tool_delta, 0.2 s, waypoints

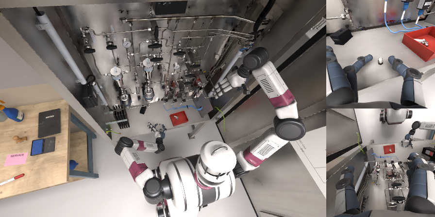R 407 631 440, 0 100 0, -97 0 -24, 126, tips 0 -75 145, 23 74 147, 0 74 147, -23 74 147. L 88 1264 462, 5 31 95, 99 11 -8, 37, tips 0 28 145, 23 -103 129, 0 -27 147, -23 -103 129. Camera 1299, 8 89 45, 100 -9 0

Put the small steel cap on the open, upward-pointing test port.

R500500500 L493499506500501500488t500494500i500501501m500506500r500500500
